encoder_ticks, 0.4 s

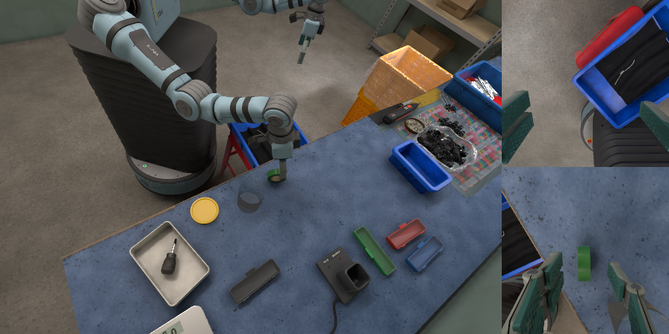R joints 59 18 58 17 -105 -23, 569 -329 106, 24 7 -97, 26 -97 0, 55. L joints 69 0 46 0 -115 0, 552 212 130, 0 0 -100, 0 -100 0, 120. Torso joints 193. Camera 494 -743 704, -2 53 -85, 96 23 13
2718,2247,2712,2239,855,1787,55,2837,2048,2569,2048,738,2048,120,193

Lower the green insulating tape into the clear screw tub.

2687,2246,2698,2246,902,1784,36,2837,2048,2568,2048,738,2048,120,193
